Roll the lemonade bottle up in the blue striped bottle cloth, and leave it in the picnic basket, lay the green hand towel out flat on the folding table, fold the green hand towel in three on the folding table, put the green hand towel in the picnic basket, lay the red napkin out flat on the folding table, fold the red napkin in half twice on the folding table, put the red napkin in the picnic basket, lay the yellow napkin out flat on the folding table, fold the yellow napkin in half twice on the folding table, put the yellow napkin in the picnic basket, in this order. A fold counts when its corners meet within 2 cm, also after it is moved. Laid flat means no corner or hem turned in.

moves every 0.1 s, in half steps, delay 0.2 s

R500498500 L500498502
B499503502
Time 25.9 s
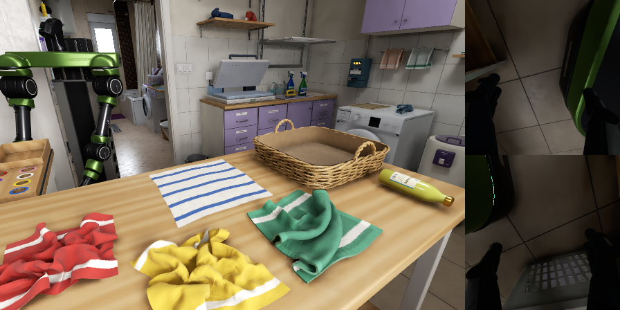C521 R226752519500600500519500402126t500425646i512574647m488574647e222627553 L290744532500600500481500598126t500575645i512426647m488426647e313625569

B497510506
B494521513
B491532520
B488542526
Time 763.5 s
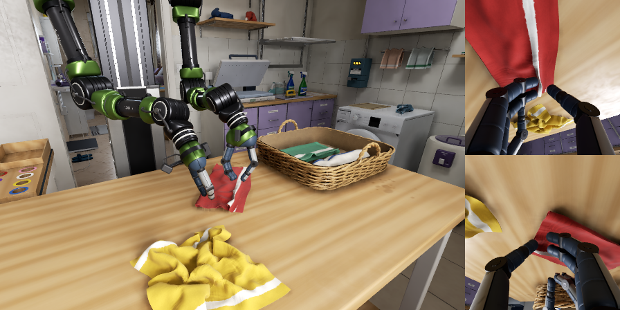C521 R487589396531595508461505592013t500484646i512514646m488514646e389529453 L507584410492595469594497465014t500516646i512485646m488485646e461535513

R494510501502520489500 L486504438490530502500
R494510503503518491500 L487504447490530502500
R496510501503516493500 L490506461490526502500
R496510501501512494500 L489508471492522501500
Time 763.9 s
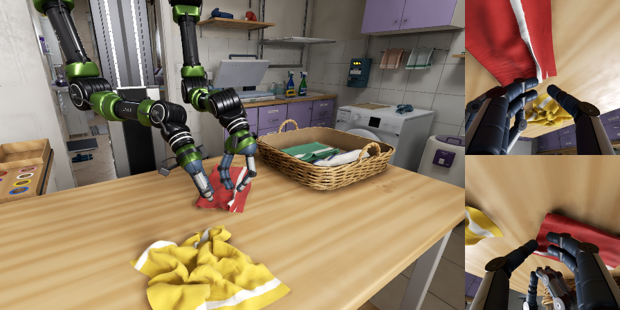C521 R487590396537593506471506595013t500484646i512515646m488514646e387530454 L505585397485593467587496450014t500516646i512485646m488485646e464533505

R498510500501508496500 L491514481
R498512502 L489520486
R498514502 L492526491
R498514502 L493528493
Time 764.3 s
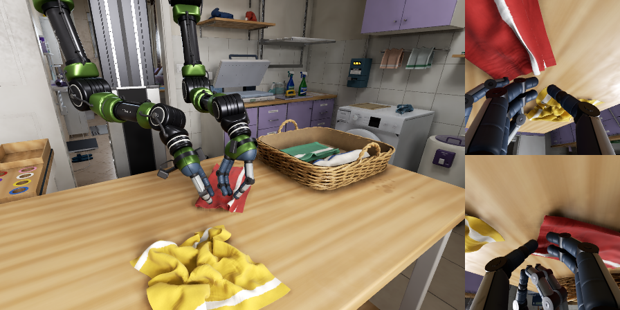C521 R486592396541591504478505597013t500484646i512515646m488514646e386531455 L503587392480592465580495440014t500516646i512485646m488485646e466532501

L495522497
hold
hold
hold
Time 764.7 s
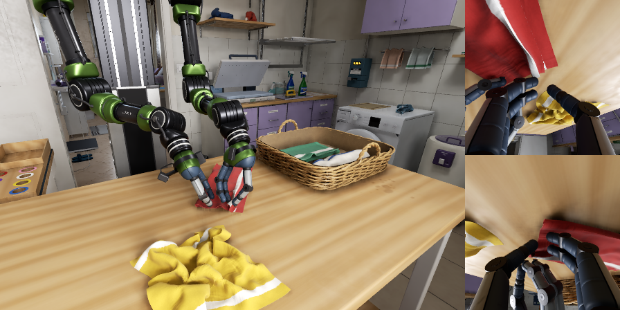C521 R486594396541591504479505598013t500484646i512515646m488514646e386531455 L502591390480591465579494439014t500516646i512485646m488485646e466532500

L498498502
hold
R498500500
hold
R498502500
R498504500
R498504502
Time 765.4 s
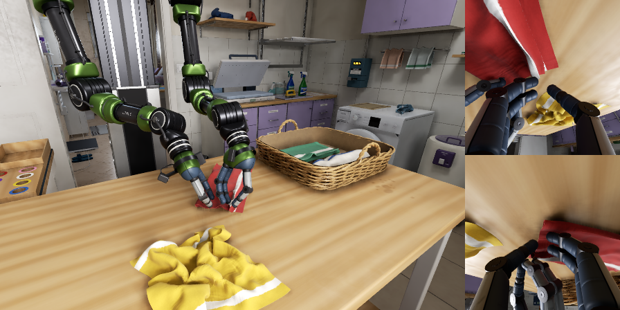C521 R486595396541591504479505598013t500484646i512515646m488514646e386531455 L502591390480591465579494439014t500516646i512485646m488485646e466532500

R498506502
hold
R498506502
R498506500
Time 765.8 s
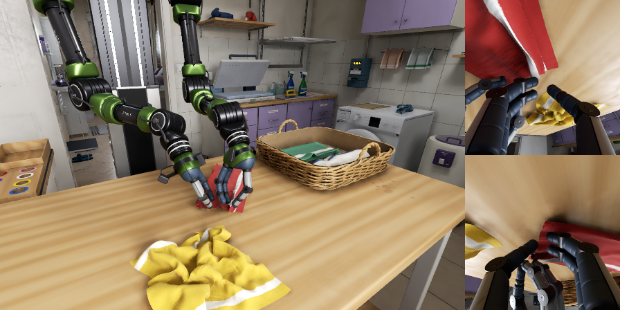C521 R486595396541591504479505598013t500484646i512515646m488514646e386530454 L502591390480591465579494439014t500516646i512485646m488485646e466532500

R498506500
R498508500i500501501
R498498500
hold
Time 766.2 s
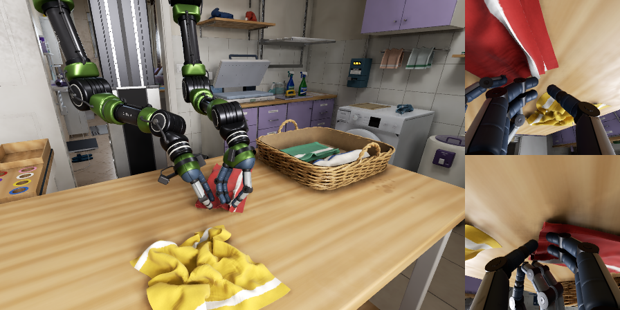C521 R486596396541591504479505598013t500484646i512514646m488514646e387530454 L502591390480591465579494439014t500516646i512485646m488485646e466531500

Ri500502502
hold
R498500502
hold
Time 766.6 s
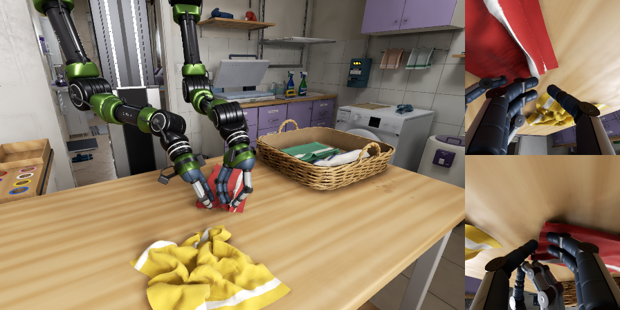C521 R486596395541591504479505598013t500484646i512515646m488514646e387530454 L502592390480591465579494439014t500516646i512485646m488485646e466531500

R498502502
R498504502
R498506502i500502500
R498508502
Ri500503501
R498508500
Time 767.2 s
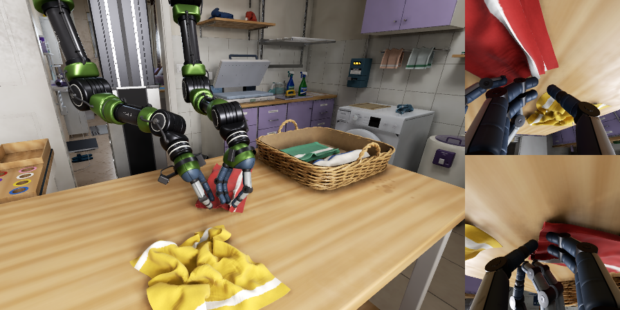C521 R486596396541591504479505598013t500484646i512514647m488514646e387530454 L502591390480591465579494439014t500516646i512485646m488485646e466531500

hold
hold
Ri500504502
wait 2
L500500502
L501502504
L503504506
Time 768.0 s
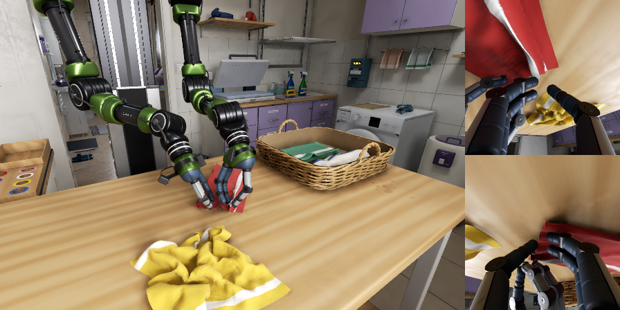C521 R487596396541591504479505598013t500484646i512515646m488514646e387530454 L502591390480591465579494439014t500516646i512485646m488485646e466531500

Ri500504503 L503504508
L503504508
L503504508
hold
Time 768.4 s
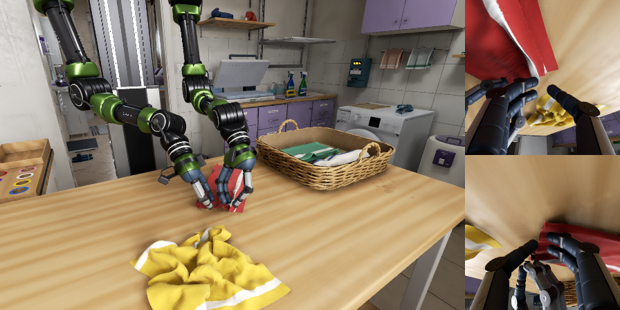C521 R487596396541591504479505598013t500484646i512515646m488514646e387530454 L503592391480591465579494439014t500516646i512485646m488485646e467532500

hold
hold
Ri500505503
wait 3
Ri500505502 L500500500
L502502500
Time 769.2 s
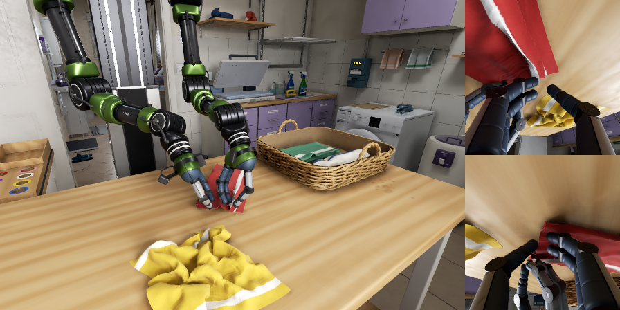C521 R486596395541591504479505598013t500484646i512515647m488514646e387530454 L503593392480591465579494439014t500516646i512485646m488485646e467532501

hold
L504502501
hold
Ri500505502 L504502501
hold
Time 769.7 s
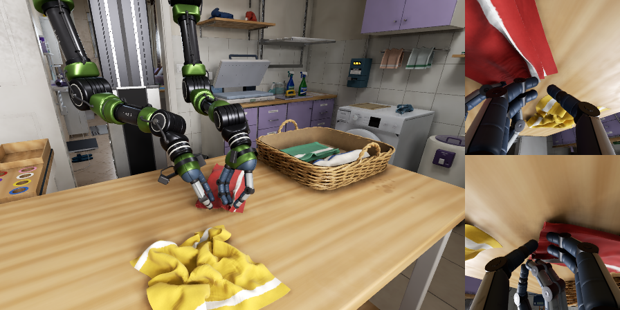C521 R487596395541591504479505598013t500484646i512515646m488514646e387530454 L504593392480591465579494439014t500516646i512485646m488485646e467532500

Ri500506502 L502502500
L502502500
L502502500
L504502501
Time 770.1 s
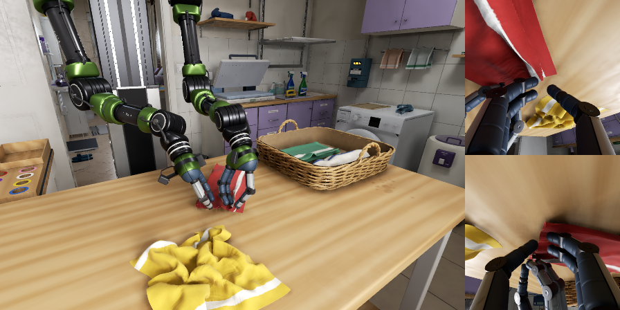C521 R487596395541591504479505598013t500484646i512515646m488514646e387530454 L504593392480591465579494439014t500516646i512485646m488485646e467532500

Ri500505503 L504502501
hold
L502502500
L502504500
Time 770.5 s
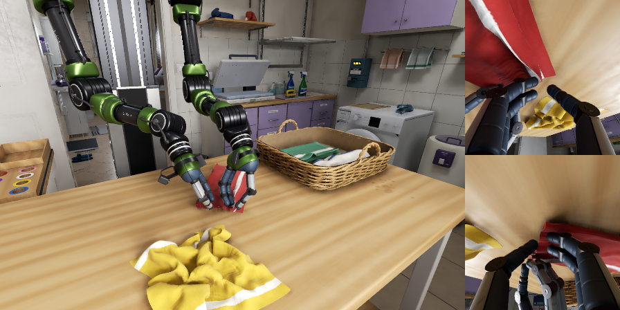C521 R487596395541591504479505598013t500484646i512515646m488514646e387530454 L505594392480591465579494439014t500516646i512485646m488485646e467531500

Ri500506503
L502504502
L502502502
L502502502
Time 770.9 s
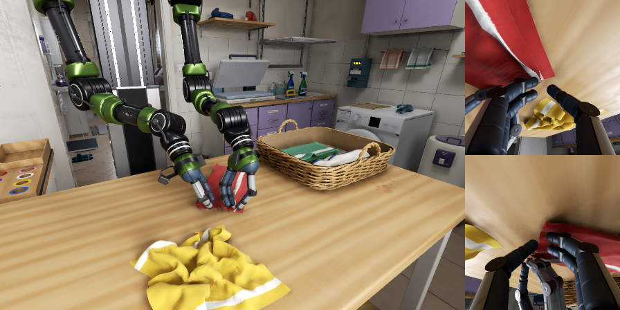C521 R487596395541591504479505598013t500484646i512515646m488514646e387530454 L505595392480591465579494439014t500516646i512485646m488485646e467531500

L502502500
L502502500
L502502500
L502502500
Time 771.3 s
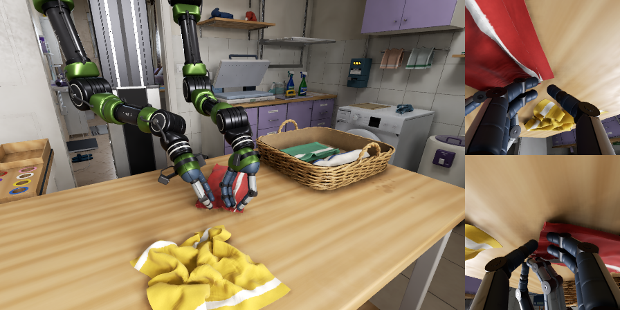C521 R487596395541591504479505598013t500484646i512515647m488514646e387530454 L506595392480591465579494439014t500516646i512485646m488485646e468531500

L502504500
hold
L502504502
L502504502
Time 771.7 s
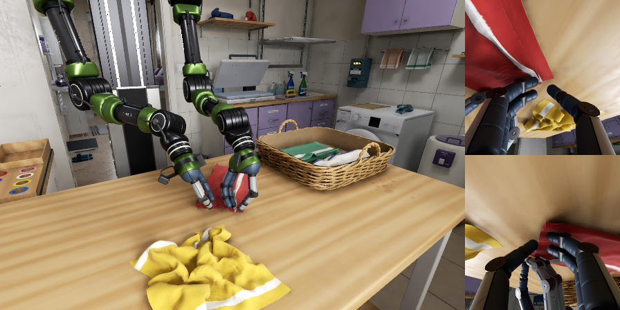C521 R487596395541591504479505598013t500484646i512515647m488514646e387530454 L506596391480591465579494439014t500516646i512485646m488485646e468531499

hold
L502506500
R500500500 L498500500i500500501
hold
Ri500507503
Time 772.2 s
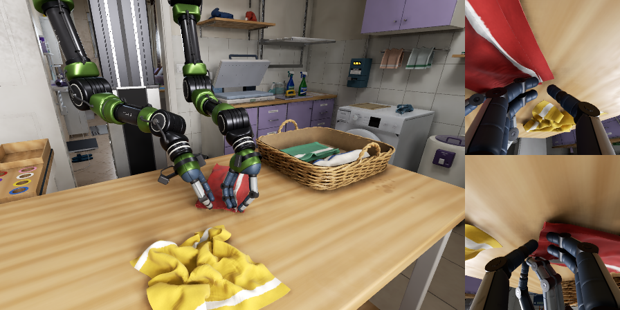C521 R486596395541591504479505598013t500484646i512515647m488514646e387530454 L506596391480591465579494439013t500516646i512485646m488485646e468531499

Li500499501
Ri500505502 L498500502
hold
Ri500504501
L502500502
L506500501
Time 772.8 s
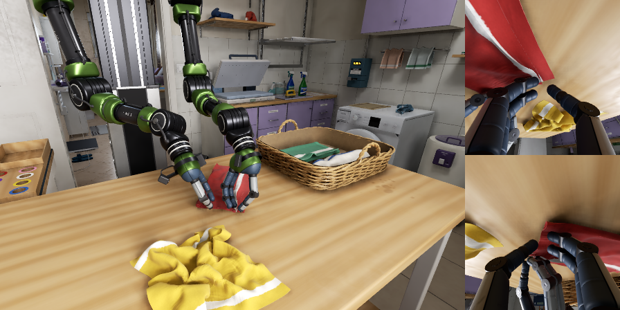C521 R487595395541591504479505598014t500484646i512516648m488514646e387530454 L506596391480592465579494439013t500516646i512486647m488485646e468531499

Ri500504501 L508500501i500498501
Ri500503500 L508500499
L508500499
L508500499
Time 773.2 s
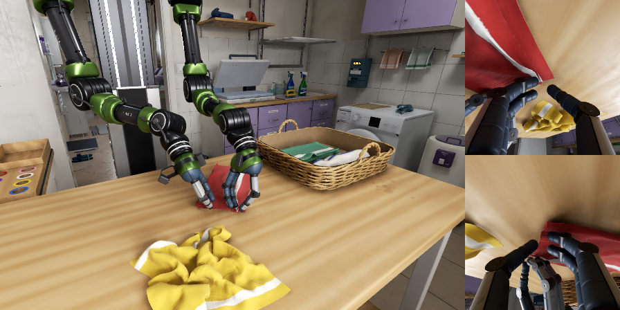C521 R487595395541591504479505598014t500484646i512516647m488514646e387530454 L507596391480591465579494439014t500516646i512485647m488485646e468531499

L508500501
Ri500502501 L508500501
L510502500i500501499
L510502500i500502499
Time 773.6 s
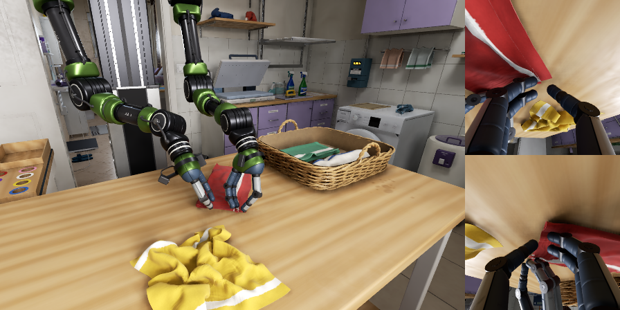C521 R487596395541591504479505598014t500484646i512516647m488514646e387530454 L509595391479591465579495439015t500516646i512483647m488485646e469531498

L510502500
L508500501498500500500
Ri500501501 Li500503499
hold
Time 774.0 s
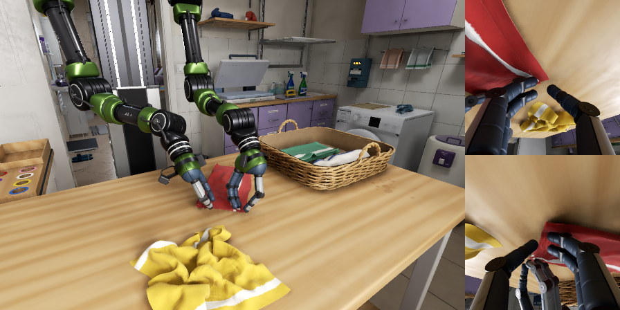C521 R487596395541591504479505598014t500484646i512516647m488514646e387530454 L510596391479591465579495439014t500516646i512483647m488485646e470530498

hold
Li500500501
Li500499501
Ri500501500
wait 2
L498496500
Ri500500501 L498492500
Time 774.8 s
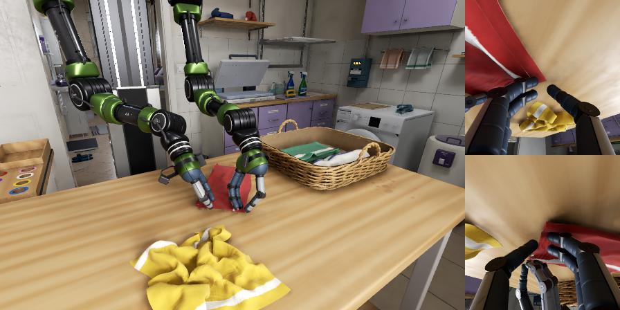C521 R487596395541591504479505598013t500484646i512516647m488514646e387530454 L511596391479591464579494439014t500516646i512485647m488485646e470530498

L498488500
L498486502
L498482502
L499480504
L501476504
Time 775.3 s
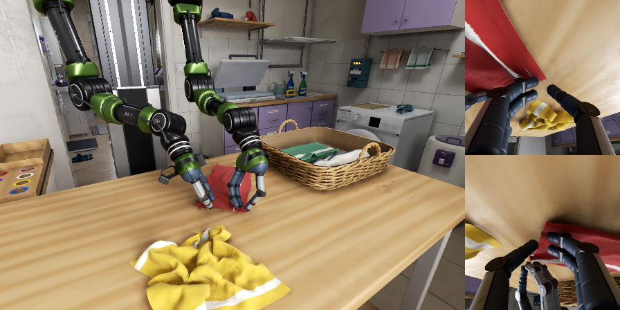C521 R487596395541591504479505598013t500484646i512515647m488514646e387530454 L511594391479591464579494439014t500516646i512485647m488485646e470530498

L499476506
L501480504
Ri500499500 L499488504
hold
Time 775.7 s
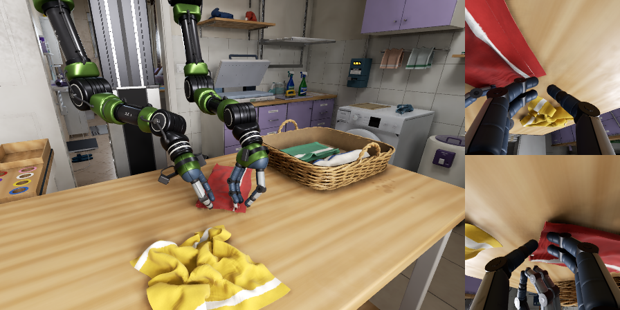C521 R487596395541591504479505598013t500484646i512515647m488514646e387530454 L511591391479591464579494439014t500516646i512485647m488485646e469531498

hold
hold
L500500512
L502500524
L502502534
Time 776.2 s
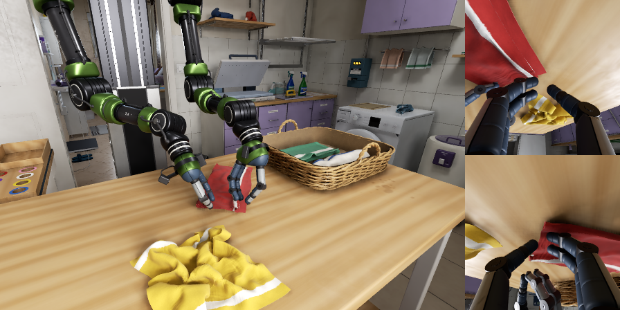C521 R487596395541591504479505598013t500484646i512515647m488514646e387530454 L511590392479591465579494439014t500516646i512485647m488485646e469531499

L502504536
Ri500500499 L499506533
L498506527
R498500500 L497506521
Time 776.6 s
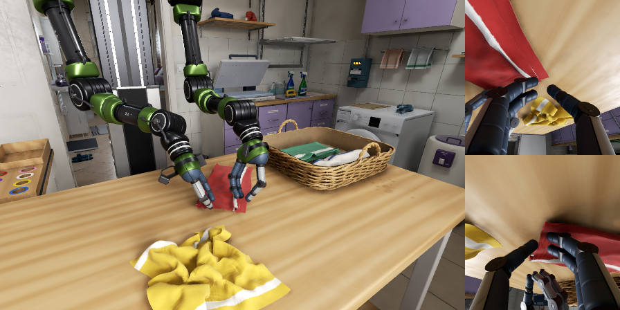C521 R487596395541591504479505598013t500484646i512515647m488514646e387530454 L511590396479591464579494439014t500516646i512485647m488485646e468532502

Ri500501500 L495508517
Ri500501501 L494508515
L494510513
L494510511
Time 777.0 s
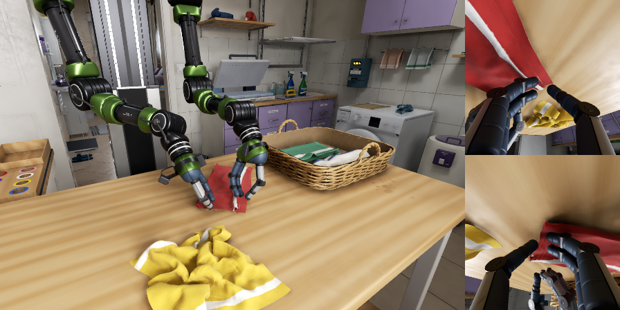C521 R487596395541591504479505598013t500484646i512515646m488514646e387530454 L511591399479591464579494439014t500516646i512485647m488485646e467533505

L495512507
Ri500501501
L496506503
hold
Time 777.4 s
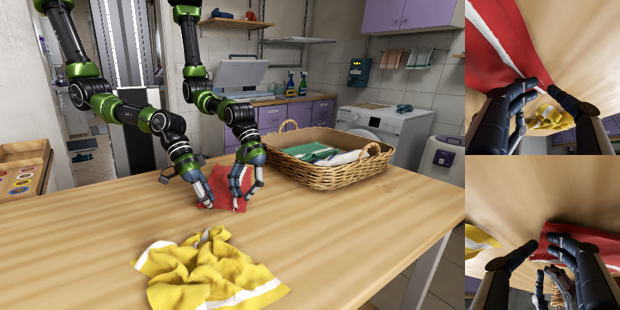C521 R487596395541591504479505598013t500484646i512515646m488514646e387530454 L511593401479591464579494439014t500516646i512485647m488485646e466533507

hold
hold
hold
Ri500502501
L498500502
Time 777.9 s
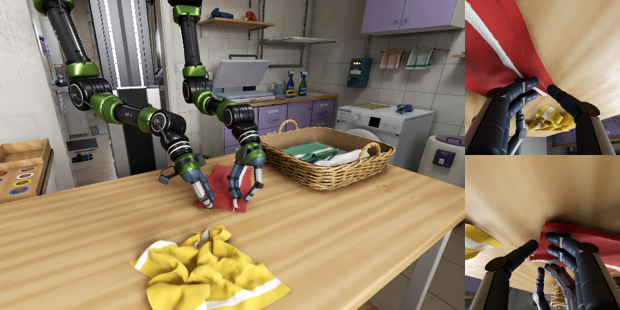C521 R487596395541591504479505598013t500484646i512515647m488514646e387530454 L510594401479591464579494439014t500516646i512485647m488485646e466533507

L498502502
hold
L500504500
hold
L500502500
L498502500
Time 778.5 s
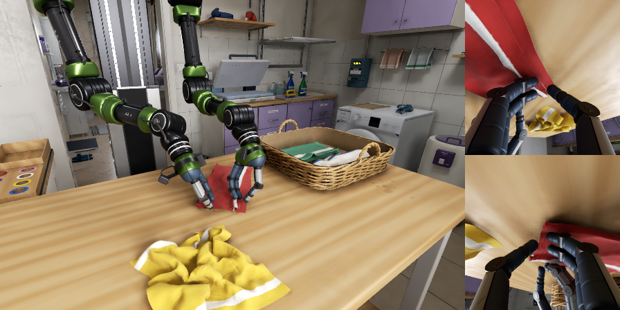C521 R487596395541591504479505598013t500484646i512515647m488514646e387530454 L510595401479591465579494439014t500516646i512485647m488485646e466533507

hold
L498504500
hold
L498504502
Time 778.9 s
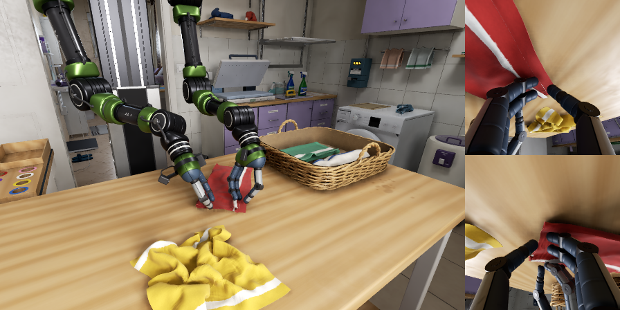C521 R487596395541591504479505598013t500484646i512515647m488514646e387530454 L510595401479591464579494439014t500516646i512485647m488485646e466533507

L498504502
hold
R498498500i500503500 L498498500
hold
Li500499500
hold
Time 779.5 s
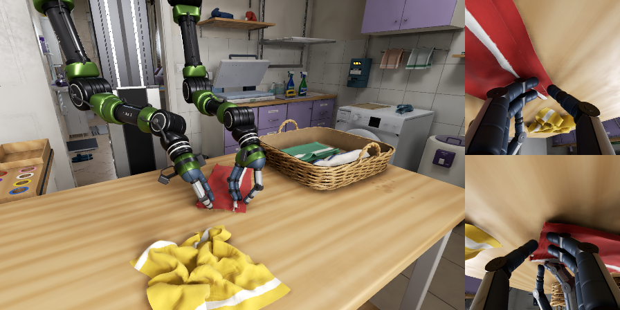C521 R487596395541591504479505598013t500484646i512515646m488514646e387530454 L510596401479591464579494439013t500516646i512485647m488485646e466533506

Ri500501501 L498498502
hold
Ri500500501
R498502502
R498506502
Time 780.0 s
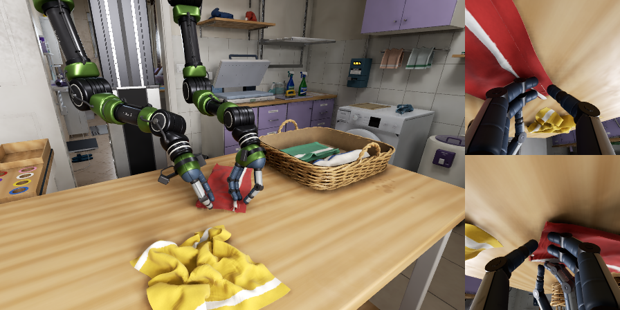C521 R487595395541591504479505598014t500484646i512516647m488514646e387530454 L510596401479591465579494439014t500516646i512485647m488485646e466533507

R498510502i500499500
R498512502
hold
hold
R500508498
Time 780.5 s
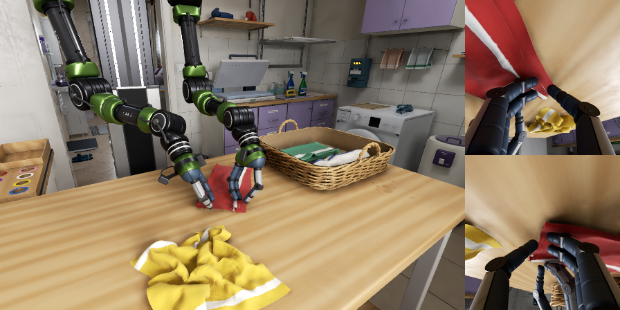C521 R487596396541591504479505598013t500484646i512515646m488514646e387530454 L510596401479591464579494439014t500516646i512485647m488485646e466533507

hold
Ri500501502
hold
Ri500502502
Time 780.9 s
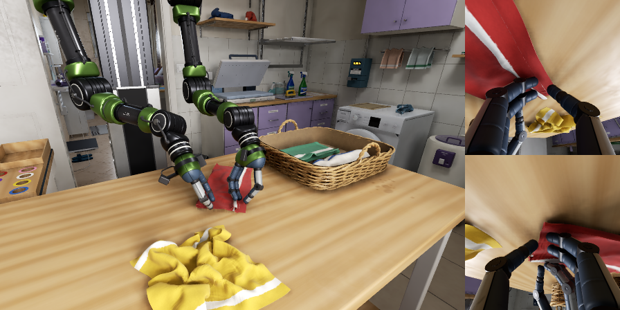C521 R487596395541591504479505598013t500484646i512514646m488514646e387530454 L510596401479591464579494439014t500516646i512485647m488485646e466533506

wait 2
Ri500502502
L498502500
L498502500502502500500
hold
L500502500
Ri500503502 L502502500
L504500499
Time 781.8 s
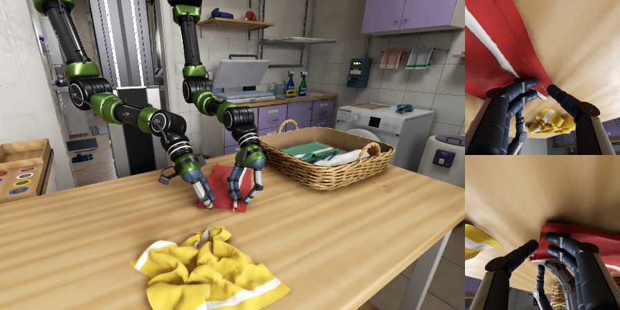C521 R487596395541591504479505598013t500484646i512514646m488514646e387530454 L510596401479591465579494438014t500516646i512485646m488485646e467533506

L506500499
L508500499
L508500499i500500501
L508500499
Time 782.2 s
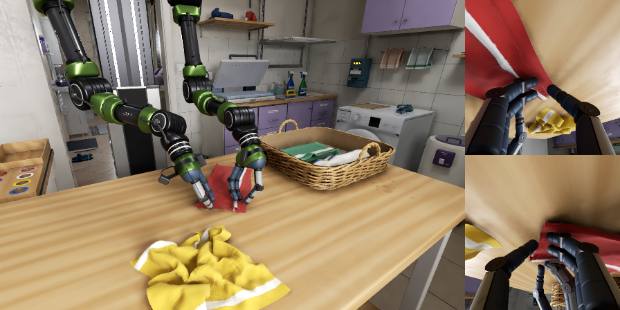C521 R487596395541591504479505598013t500484646i512515646m488514646e387530454 L511596401479591466578495438014t500516646i512485646m488485646e467533506

Ri500503503 L508500499
L508500499i500501500
L510500498i500502500
Ri500504502 L510500498
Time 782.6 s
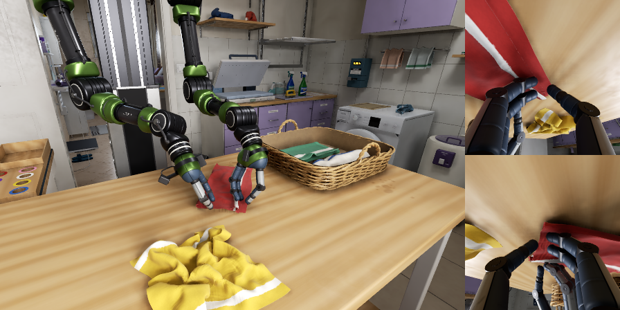C521 R487596395541591504479505598013t500484646i512515646m488514646e387530454 L512596401479591466578495438014t500516646i512484647m488485646e467533505

R498508502 L508500499
L508502499
L506502499i500501499
L506500499
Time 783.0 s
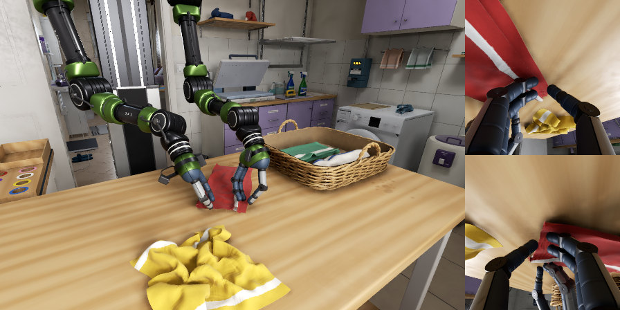C521 R487596395541591504479505598013t500484646i512515647m488514646e387530454 L513596401479591465578495438013t500516646i512485647m488485646e468532504

L504500499
hold
Li500499500
Ri500505502
